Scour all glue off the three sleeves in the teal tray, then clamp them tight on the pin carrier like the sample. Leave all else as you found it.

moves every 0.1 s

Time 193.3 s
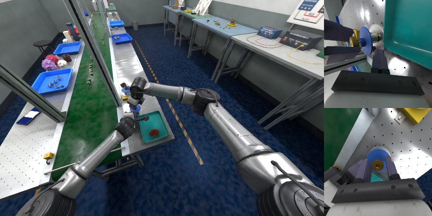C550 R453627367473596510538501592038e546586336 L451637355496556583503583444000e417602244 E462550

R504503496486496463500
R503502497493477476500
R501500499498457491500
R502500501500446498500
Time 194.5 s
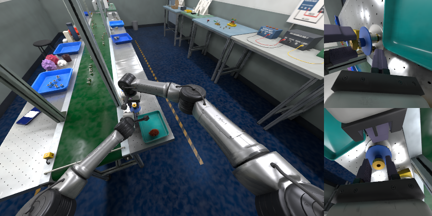C550 R454627366500600500401500489038e529578333 L451637355496556583503583444000e417602244 E462550

R499500500500443500500
R500500500500444500500
R500500500500447500462
R500500500500466500500
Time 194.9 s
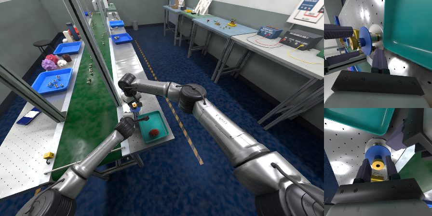C550 R454628366500600500436500423038e529578333 L451637355496556583503583444000e417602244 E462550

hold
R500500500
R500500500500500500500
hold
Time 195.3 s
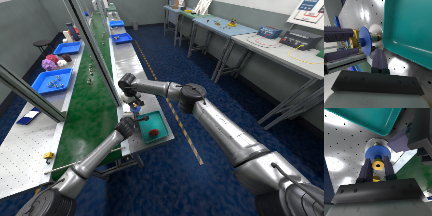C550 R454628366500600500440500420029e529578333 L451637355496556583503583444000e417602244 E462550

R500500500500504500500
R500501500500524500500 L500501503
R500502500500546500500 L501502507
R500502500500558500500 L501503509
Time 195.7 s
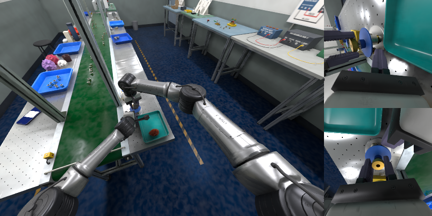C550 R454628366500600500412500453029e529578333 L451638357496556583503583444000e418602245 E462550

R500502500500560500500 L501504508
R501502500500560500500 L500505504
R501502500500561500500 L501506501
R501502500500561500500 L500506500
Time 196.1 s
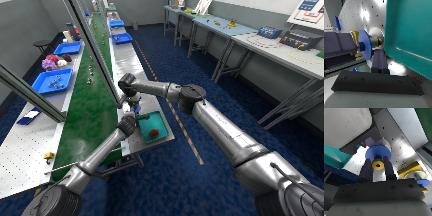C550 R454628366500600500408500538029e529579332 L451639358496556583503583444000e421602246 E462550

R501502500500560500500 L500507500
R501502500499560500500 L500508500
R501502500499560500500
R501502500500560500500
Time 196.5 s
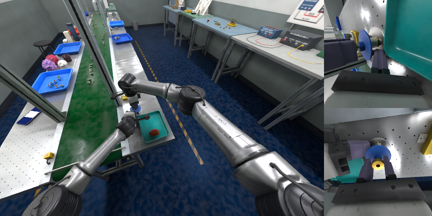C550 R454628366500600500469500595029e528579332 L451639358496555583503583445000e421603246 E462550

R501502500500561499500
R502502499500561500500
R502502499500560500500
R501502499499560500500
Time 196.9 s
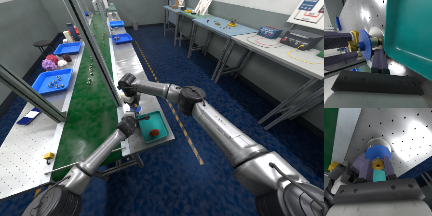C550 R454628366500600500554500584029e529580332 L451639358496555583503583445000e421603246 E462550

R501502499499560500500
R501502499500560500500
R501502499499560500500
R501502499499560500500
